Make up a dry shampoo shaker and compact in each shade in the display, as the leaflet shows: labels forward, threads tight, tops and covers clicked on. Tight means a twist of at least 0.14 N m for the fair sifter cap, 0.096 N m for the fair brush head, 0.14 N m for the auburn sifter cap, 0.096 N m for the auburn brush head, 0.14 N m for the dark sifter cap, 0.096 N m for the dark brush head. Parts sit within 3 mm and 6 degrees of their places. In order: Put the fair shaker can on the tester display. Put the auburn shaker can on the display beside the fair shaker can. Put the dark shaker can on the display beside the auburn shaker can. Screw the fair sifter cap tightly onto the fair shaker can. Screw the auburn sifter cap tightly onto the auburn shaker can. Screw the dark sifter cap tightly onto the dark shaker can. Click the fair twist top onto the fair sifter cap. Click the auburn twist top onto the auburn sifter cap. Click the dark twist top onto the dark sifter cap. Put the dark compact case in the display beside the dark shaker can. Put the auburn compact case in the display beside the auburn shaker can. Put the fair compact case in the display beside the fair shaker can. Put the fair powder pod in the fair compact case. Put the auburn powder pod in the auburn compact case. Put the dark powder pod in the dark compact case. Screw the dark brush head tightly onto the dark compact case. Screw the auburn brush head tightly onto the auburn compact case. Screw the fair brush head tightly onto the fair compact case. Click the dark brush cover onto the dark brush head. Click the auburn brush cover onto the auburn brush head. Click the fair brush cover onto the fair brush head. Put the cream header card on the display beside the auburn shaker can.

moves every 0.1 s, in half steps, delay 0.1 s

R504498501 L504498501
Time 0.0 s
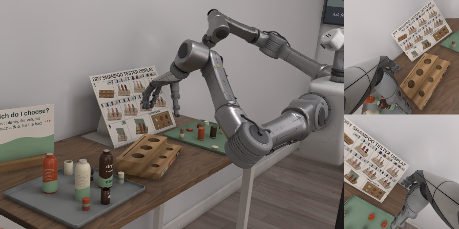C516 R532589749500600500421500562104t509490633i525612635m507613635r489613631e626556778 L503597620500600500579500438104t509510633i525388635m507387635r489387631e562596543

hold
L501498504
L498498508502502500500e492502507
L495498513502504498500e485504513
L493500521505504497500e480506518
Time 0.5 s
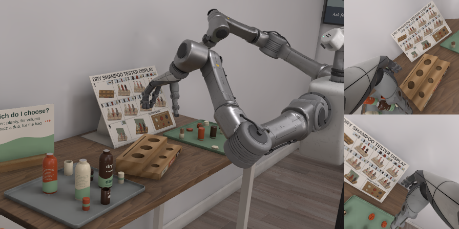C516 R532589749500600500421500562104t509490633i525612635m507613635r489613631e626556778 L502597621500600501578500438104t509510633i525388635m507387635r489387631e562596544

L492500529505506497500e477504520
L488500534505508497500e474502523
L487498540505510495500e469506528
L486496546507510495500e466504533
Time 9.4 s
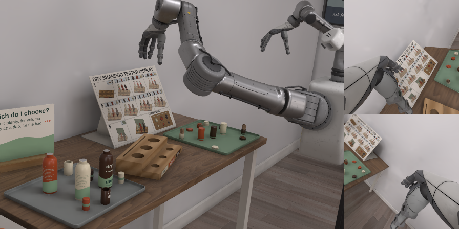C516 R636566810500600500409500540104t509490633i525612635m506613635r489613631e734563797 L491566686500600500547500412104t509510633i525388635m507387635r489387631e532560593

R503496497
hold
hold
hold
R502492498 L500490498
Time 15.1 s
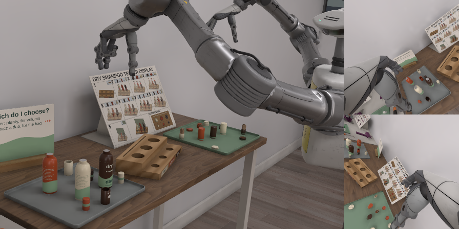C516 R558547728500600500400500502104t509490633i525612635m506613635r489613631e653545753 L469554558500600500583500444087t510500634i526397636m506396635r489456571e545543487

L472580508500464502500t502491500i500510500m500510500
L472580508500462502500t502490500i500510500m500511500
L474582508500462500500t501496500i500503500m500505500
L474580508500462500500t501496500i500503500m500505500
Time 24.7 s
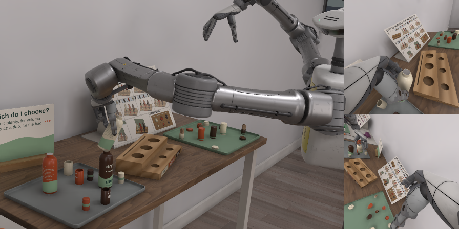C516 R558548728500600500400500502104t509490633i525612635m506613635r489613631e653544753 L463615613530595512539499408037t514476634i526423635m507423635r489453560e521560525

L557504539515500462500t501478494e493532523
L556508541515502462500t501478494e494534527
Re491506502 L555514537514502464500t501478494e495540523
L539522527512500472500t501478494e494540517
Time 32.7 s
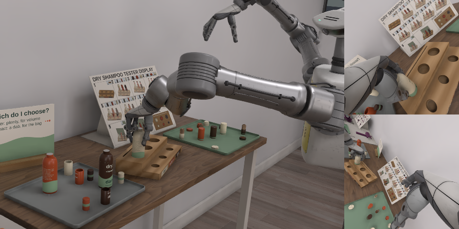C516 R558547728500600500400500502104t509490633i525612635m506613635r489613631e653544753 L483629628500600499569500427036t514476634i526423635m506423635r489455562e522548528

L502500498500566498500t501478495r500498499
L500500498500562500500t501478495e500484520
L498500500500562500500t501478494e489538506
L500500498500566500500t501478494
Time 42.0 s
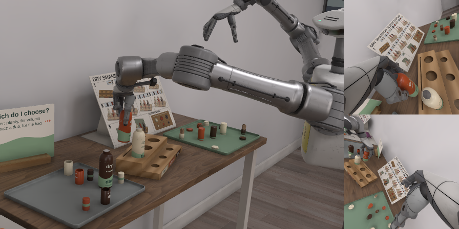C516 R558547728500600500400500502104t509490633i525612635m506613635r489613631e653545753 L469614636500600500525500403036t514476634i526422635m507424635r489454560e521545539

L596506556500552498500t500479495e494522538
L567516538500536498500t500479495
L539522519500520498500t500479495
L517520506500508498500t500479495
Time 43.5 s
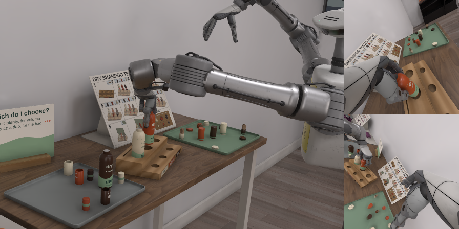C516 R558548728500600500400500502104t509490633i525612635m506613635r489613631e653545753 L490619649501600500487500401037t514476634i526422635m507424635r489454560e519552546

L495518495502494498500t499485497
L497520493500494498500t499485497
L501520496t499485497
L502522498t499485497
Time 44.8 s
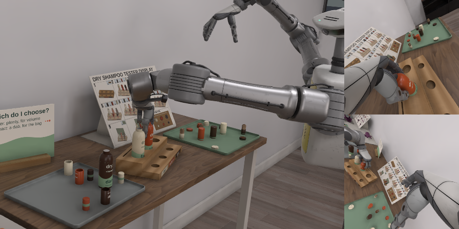C516 R558548728500600500400500502104t509490633i525612635m506613635r489613631e653544753 L489629649502600500490500400037t514476634i526422635m507424635r489454560e519558546

Lt498488498i499506499m500504499
Lt499496500i500502500m500501500
Lt500501500i500499500m500499500
hold
Lt500501500i500499500m500499500
Li500499500m500499500
Lt500503500i500497500m500497500
Lt499506500i500494500m500493500r500501503
L503494497t499507500i500493500m500491500r500501505e501494506
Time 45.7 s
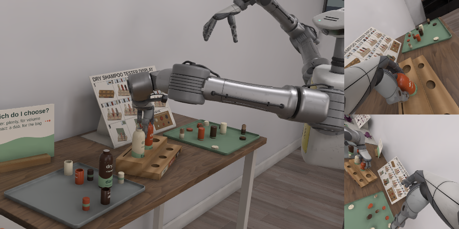C516 R558548728500600500400500502104t509490633i525612635m506613635r489613631e653545753 L489629649502600500490500400042t514479634i526420636m506422635r489454560e519558546

L503474497r500501507
L501446496r500501506
L497418487r500501505
L488404471r500501504e509460479
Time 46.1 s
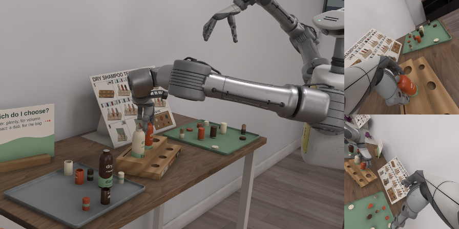C516 R558548728500600500400500502104t509490633i525612635m506613635r489613631e653545753 L489624649502600500490500400057t513485634i526413636m507412635r489455567e519554546

L474426441e509472461
L462458414500498500500r500501502e506492446
L454490395e506508438
L452508393500498500500e508514438
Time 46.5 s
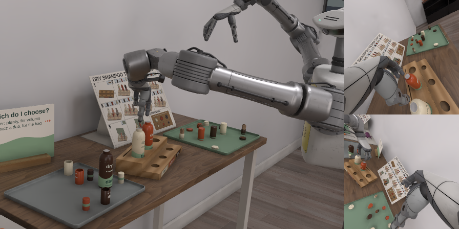C516 R558547728500600500400500502104t509490633i525612635m506613635r489613631e653544753 L485610640501600501491501400057t513486634i526413636m507412635r489456571e521548537

L452514393
L454516395500498500500
L452516393
L454516395498498502500e509520459
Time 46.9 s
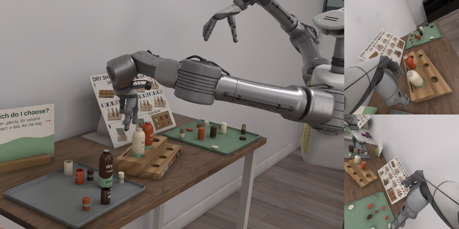C516 R558548728500600500400500502104t509490633i525612635m506613635r489613631e653544753 L474612616501600501492501400057t513486634i526413636m507412635r489457571e523552523

L452516395498496502500e510512465
L455514400e508514471
L466510421
L479508448
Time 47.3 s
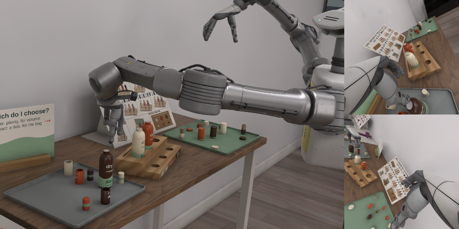C516 R558547728500600500400500502104t509490633i525612635m506613635r489613631e654544753 L464615595500600501494501400057t513486634i526413636m507412635r489457571e526555514

L490504473
L495502485
L498498491
hold
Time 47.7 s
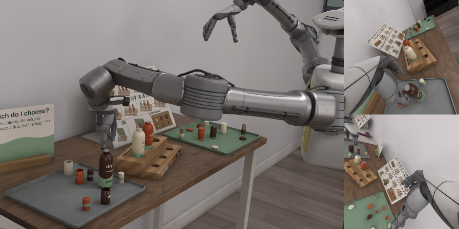C516 R558547728500600500400500502104t509490633i525612635m506613635r489613631e654544753 L460617587500600500494500400057t513486634i526413636m507412635r489457571e526557512

L501498496
hold
hold
hold
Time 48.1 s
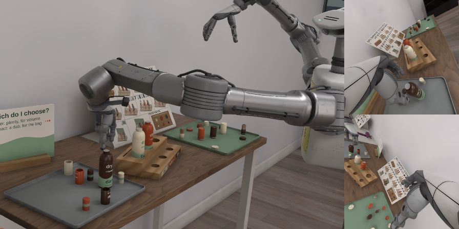C516 R558547728500600500400500502104t509490633i525612635m506613635r489613631e654544753 L460617586500600500494500400057t513486634i526413636m507412635r489457571e526557511

L502512500
L503526503500498502500
L504540501
L502548498e492524508
L502552498e494526509
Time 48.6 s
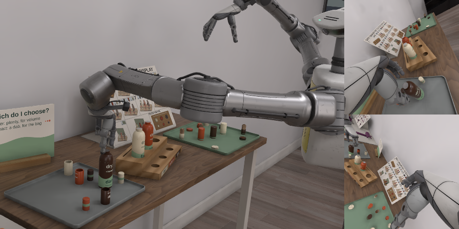C516 R558547728500600500400500502104t509490633i525612635m506613635r489613631e654544753 L460621587500600500495500400057t513486634i526413636m507412635r489457571e526559511

L502550498e494526509
L502542498e492524510
L502532498
L502516498
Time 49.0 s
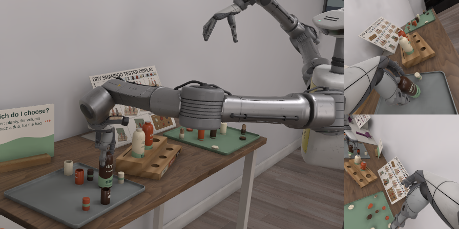C516 R558547728500600500400500502104t509490633i525612635m506613635r489613631e653544753 L460632587500600500495500400057t513486634i526413636m507412635r489457571e525564512

hold
hold
hold
L500500498500500498500t501497500i500504500m500503500
L501502496t501493500i500507500m500507500
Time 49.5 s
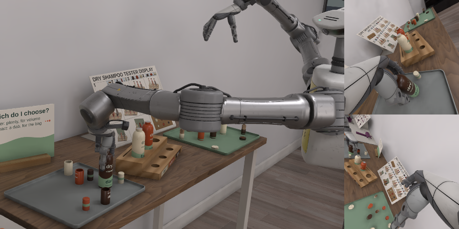C516 R558547728500600500400500502104t509490633i525612635m506613635r489613631e654544753 L460634587499600500495500400057t513486634i526413636m507412635r489457571e525565512

Lt502490500i500510500m500510500
L502498498500502500500t502489500m500511500
Lt501496500i500506500m500505500
Lt500500499i499502500m500500499
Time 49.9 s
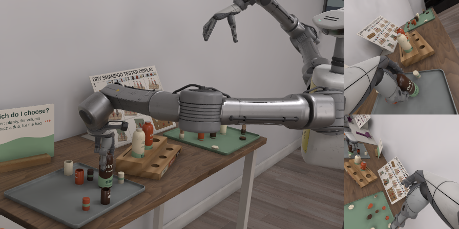C516 R558547728500600500400500502104t509490633i525612635m506613635r489613631e654544753 L460635586501600500495500400040t514477634i526421636m507422635r489457571e525566513

Lt501491498i499505499m500503498r500500498
Lt502481496i499508498m500507498r500500497
Lt502476494i499511497m500510497r500500497
L502494500t502478494r500500497
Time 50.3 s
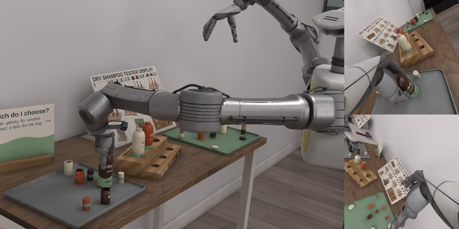C516 R558547728500600500400500502104t509490633i525612635m506613635r489613631e654544753 L460635587501600500494500400038t514477634i526423636m507423635r489457570e525566513

L501476504500498500500t502477494i498513497m500511497r500500497
L498458516t501478494r500500497
L493454550500494500500t501478494r500499497
L485460587500492500500t501478494r500499497e480484571
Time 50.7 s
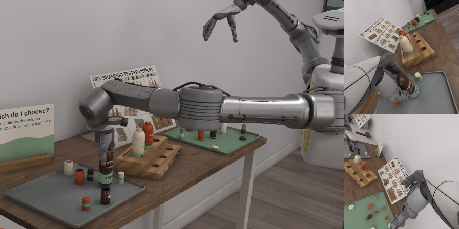C516 R558547728500600500400500502104t509490633i525612635m506613635r489613631e654544753 L459631588501600500495500400036t514475634i526423635m507423635r489457566e525564513

L481472606500490500500t501478494r500499497e478488589
L479478612500488502500t501478494r500499497e479496596
L480484610500488502500t501478494e481500604
L482482609502488502500t501478494r500499498e484500609
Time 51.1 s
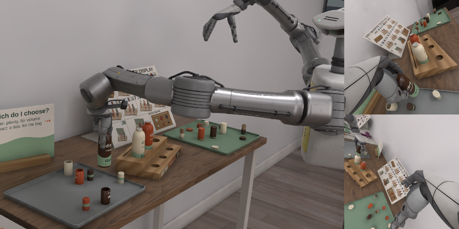C516 R558548728500600500400500502104t509490633i525612635m506613635r489613631e653545753 L455625608501600500502500400036t514475634i526423635m507423635r489455562e520561529

L484482609502488502500t501478494r500498499e491504613
L486482610502488502500t501478494e498506618
L502484609502490502500t501478494e505500608
L522482605502490502500t501478494
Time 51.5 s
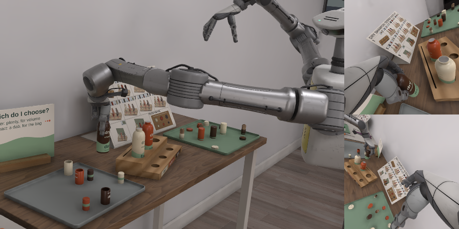C516 R558547728500600500400500502104t509490633i525612635m506613635r489613631e653544753 L451622631501600500510500401036t514475634i526423635m507423635r489453560e518561552

L549478593500488502500t501478494i499513497
L575478578500488502500t501478494
L593478562502490502500t501478494e508444493
L599482551502490502500t501478494
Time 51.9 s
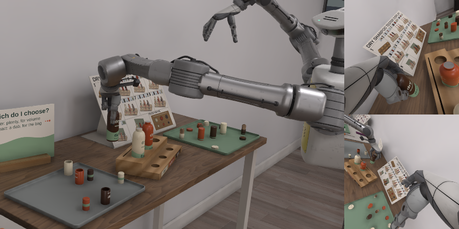C516 R558548728500600500400500502104t509490633i525612635m506613635r489613631e653544753 L460618652501600499518499402036t514475634i526423635m507423635r489453560e520556562

L603482545502488500500t501478494
L607484546500488498500t501478494
L604488548500490498500t501478494e524436530
L599496544500490498500t501478494e528440541
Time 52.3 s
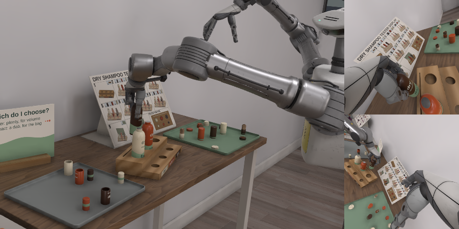C516 R558547728500600500400500502104t509490633i525612635m506613635r489613631e653545753 L480615663500600500526500403036t514475634i526423635m507423635r489453560e523541561

L567508529t501478494
L536518512502496500500t501478494
L514518501t501478494
L508512500t501478494
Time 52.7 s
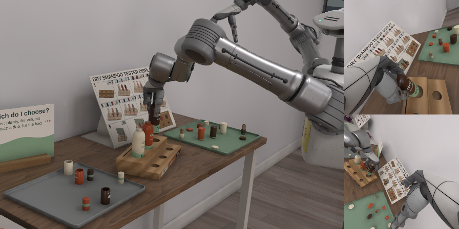C516 R558548728500600500400500502104t509490633i525612635m506613635r489613631e653545753 L495616670500600500531500405036t514475634i527423635m507423635r489453560e527532567

L506506499t501478494
Lt501478494
L504500499t501478494
Lt501478494
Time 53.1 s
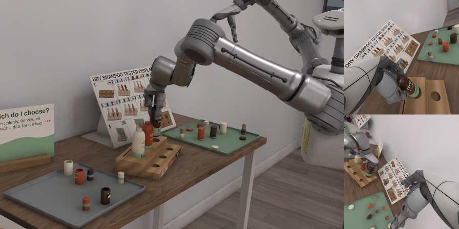C516 R558548728500600500400500502104t509490633i525612635m506613635r489613631e653545753 L496618670500600500531500405036t514475634i527423635m507423635r489453560e527532568

Lt501478494
L501498496t501478494
Lt501478494
Lt501478494
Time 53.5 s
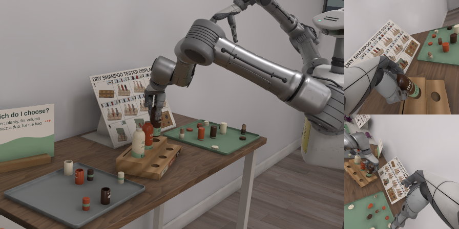C516 R558548728500600500400500502104t509490633i525612635m506613635r489613631e653545753 L496618671500600500531500405036t514475634i527423635m507423635r489453560e527532568

L503500497t501478494
L501508494502496500500t501478494
L502520492502494500500t501478494
L501522494t501478494e498510510
L503522495t501478495e498510510
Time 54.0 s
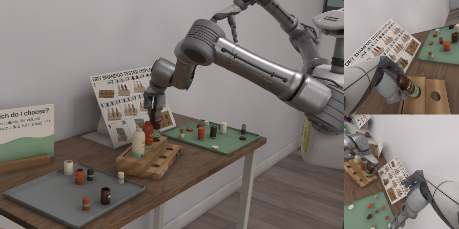C516 R558548728500600500400500502104t509490633i525612635m506613635r489613631e653545753 L495620670500600501533501406036t514475634i527423635m507423635r489453560e527533568

L503520497t501478495
L503524497t501478494
L503522497t501478494
L503518497t501478494
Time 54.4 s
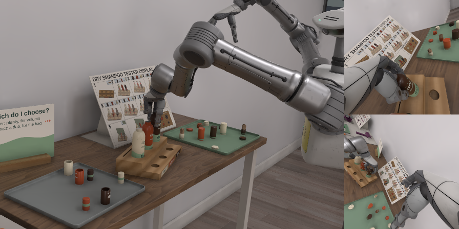C516 R558548728500600500400500502104t509490633i525612635m506613635r489613631e653544753 L495626670500600501534501406036t514476634i527423635m507423635r489453560e526535569

L503512497t501478494
L503506497t501478494
L503502497t501478494
Lt501478494
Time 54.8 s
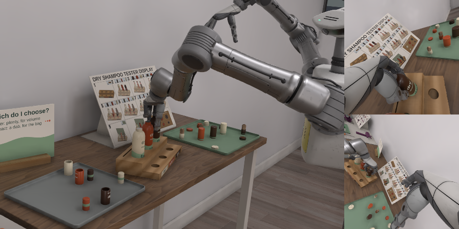C516 R558548728500600500400500502104t509490633i525612635m506613635r489613631e653544753 L495629670500600501534501406036t514476634i527423635m507423635r489453560e526537569

Lt501478494
Lt501478494
Lt501478494
Rr500498500 Lt501478494
Rr499479500 Lt501478494
Ri501500500r499445485 Lt501478494
Rr500437458 Lt501478494
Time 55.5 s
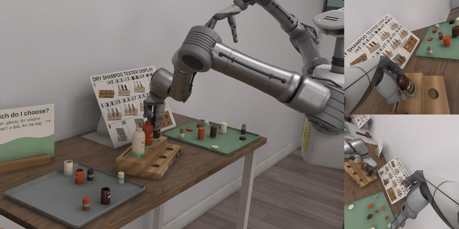C516 R558548728500600500400500502104t509490633i525612635m506613635r488607632e653544753 L495629670500600501534501406036t514475634i527423635m507423635r489453560e526537569

Rr501456444 Lt501478494
Rr502484457 Lt501478494
Rr501498481 Lt501478494
Rr501500494 Lt501478494
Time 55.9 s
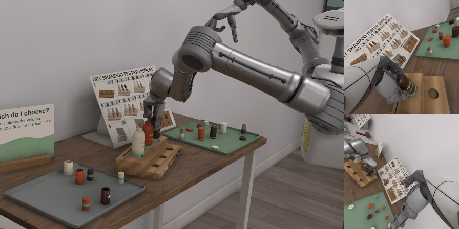C516 R558548728500600500400500502104t509490633i526612635m506613635r489543577e653544753 L495629670500600501534501406036t514475634i527423635m507423635r489453560e526537569

Rt501504501i500498501m500498500 Lt501483496i498510498m499508498
Rt501507501i500494501m500495500 Lt500494499i499503499m500503499
Rt501509500i500491500m500492500 Lt500501500i500499500m500499500
Rt502510500i500492499m500490500
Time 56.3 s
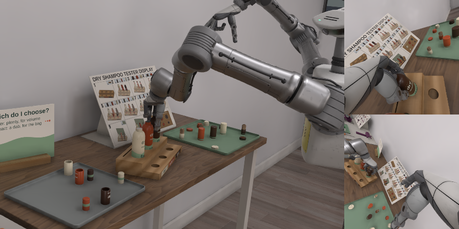C516 R558548728500600500400500502100t509494634i526609636m506611635r490543572e653544753 L495629670500600501534501406037t514476634i526423635m506423635r489453560e526537569

Rt502510500i500495498m500489500 Lt500501500i500499500m500499500
Rt502510500i500495499m500489500
Rt502510500i500493500m500489500 Lt500503500i500497500m500497500
Rt502511500i500490500m500489500 Lt499506500i500493500m500493500r500501503
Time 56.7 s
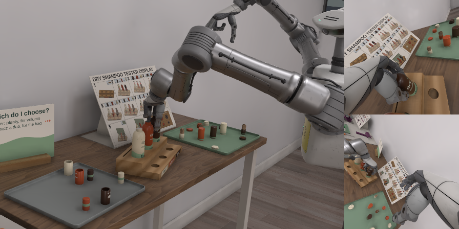C516 R558548728500600500400500502076t511506634i526599635m506597635r490543572e653544753 L495629670500600501534501406041t514478634i526421635m507421635r489453560e525537569

R502502498t502511500i500489500m500489500 L502494498t499508500i500491500m500491500r500503506
R503518505500502500500t502510500i500489500m500489500 L502476498i499494500m500494500r500503507
R503540515500504500500t501507500i500489500m500495500 L503452497504498501500r500502507e511470498
R502566527500506500500t500502500i500495500m500495500 L496424491515490499500e508462471
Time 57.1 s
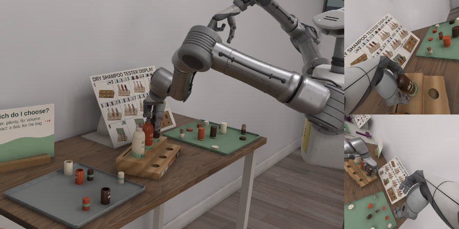C516 R558549728500600500400500503049t513519634i526586635m506583635r490543572e655544753 L495627670500600501534501406056t513485634i526412635m507413635r489456566e526536569

R502588537500508500500t500502500i500495500m500497500 L487408483528480496500r500500503e492486433
R500596539502508502500t500503500i500498500 L471414473541470493500e469544391
R498598538502508502500t501517497i499491499m500492498r500501498 L457430462550466488500e457604370
R497600540500510500500t500501500i500499500m500499500r499500500 L451450444556464488500e462652356
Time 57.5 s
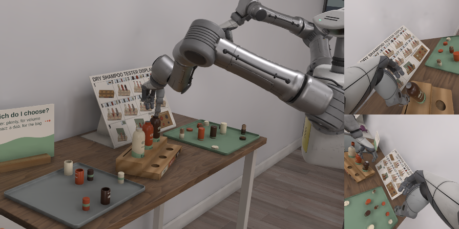C516 R558566736500600500400500508039t514523634i526579635m506578635r490543572e667538748 L493610669500598518545516412058t513486634i526412635m507412635r489456571e524534555

R499602543500510500500 L461468428558464486500
R501602543500510502500r500500501 L488492417557464482500
R505600542502510502500 L513510413558464480500
R505600542502510502500 L529522414556462478500
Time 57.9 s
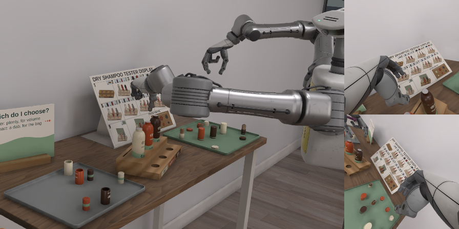C516 R557587745501600499401501514036t514525634i525578635m506577635r489543571e671535746 L485602657500584554568540438058t513486634i526412635m507412635r489456571e520567526

R501600541502510500500t500499500 L536528420553460475500
R499602543502510500500 L536530428549460472500e578680454
R499602543502510500500 L537532434547458472500e586666474
R499602543500508502500 L536532438543454473500e590652493
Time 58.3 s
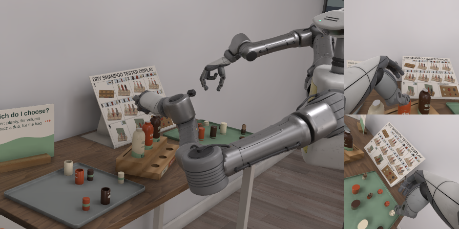C516 R557608754501600500402501521037t514524634i525578635m506577635r489544571e669539748 L492606642493559580587543476058t513486634i526412635m507412635r489456571e533607510

R499600541500508502500 L538530439539452472500
R501600543502510500500 L535530442537448471500
R501596541502510500500 L533534446533444472500
R499572531 L529540453526442475500e577600568
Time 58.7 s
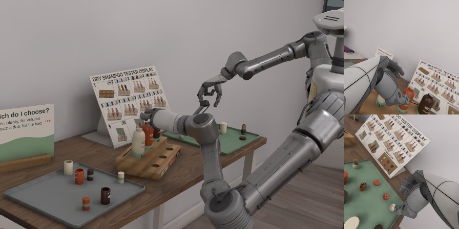C516 R556630763501600499404501527038t514524634i525578635m506577635r489544571e665551753 L498611629473538588595525518058t513486634i526412635m507412635r489456571e551635511

R498546518502504502500 L523544460520440476500e566582582
R498524508 L513550470515436479500e558570601
R500512502502502500500 L504556482510434482500e548556617
R502506500 L492556498503432486500e531538628
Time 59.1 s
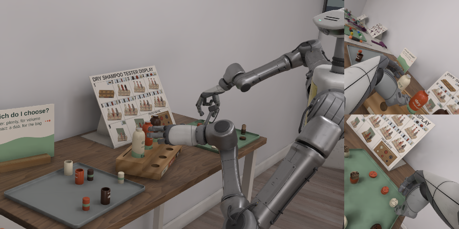C516 R556641768500600500405500530038t514524634i525578635m506577635r489544571e663559755 L502619621444532576581505558058t513486634i526412635m507412635r489456571e566653526

R500502500 L482550508498436489500e517518627
L477536513497452493500e503502597
R500498498 L477522513497472497500
L482512506497486497500
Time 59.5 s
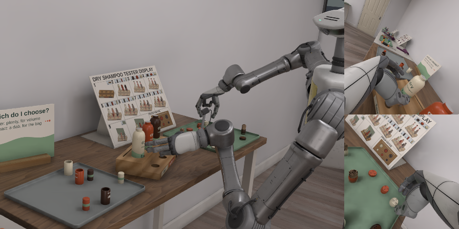C516 R556643769500600500405500531038t514524634i525578635m506577635r489544571e663560755 L497629620419536547550499586058t513486634i526412635m507412635r489456571e570658549

L491506504498492498500
L496502501
L498502502
L500500500500500500500
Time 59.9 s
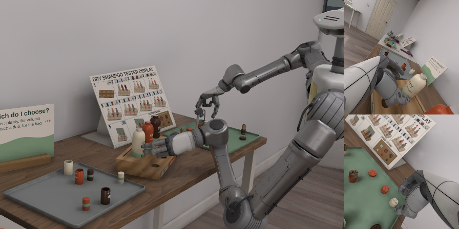C516 R556642769500600500405500531038t514524634i525578635m506577635r489544571e663560755 L494631622417537541544500590058t513486634i526412635m507412635r489456571e569657554

hold
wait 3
R501496496
hold
hold
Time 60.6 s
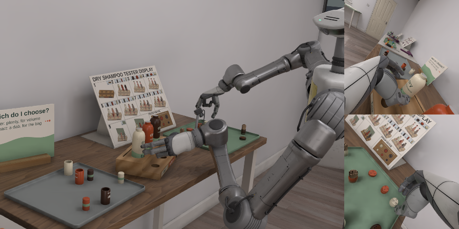C516 R556642769500600500405500531038t514524634i525578635m506577635r489544571e663560755 L494631622417537541544500590058t513486634i526412635m507412635r489456571e569657554

hold
R500506498 L491504502
R500516498500502500500 L480508508
R500528498 L468512513
R501534496 L466512517
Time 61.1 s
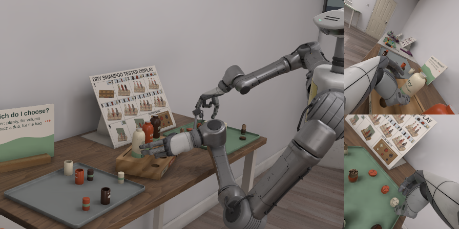C516 R556643769500600500405500531038t514524634i525578635m506577635r489544571e663562755 L493632622417537541544500590058t513486634i526412635m507412635r489456571e568657555

R501530496 L470510516e481488510
R501520496 L477508509
R503510497 L487504503
hold
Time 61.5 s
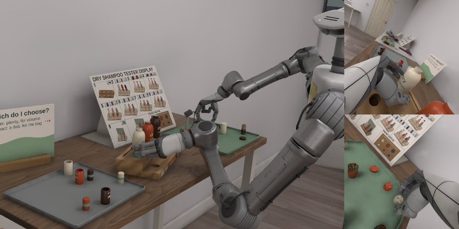C516 R555650769500600500405500531038t514524634i525578635m506577635r489544571e662567756 L485635626417537541544500590058t513486634i526412635m507412635r489456571e565655557

hold
hold
R500500498t500501500i500499500m500498500 Lt500498500i500502500m500502500
R500502500500498502500t501505500i500495500m500495500 Lt501495500i500505500m500505500
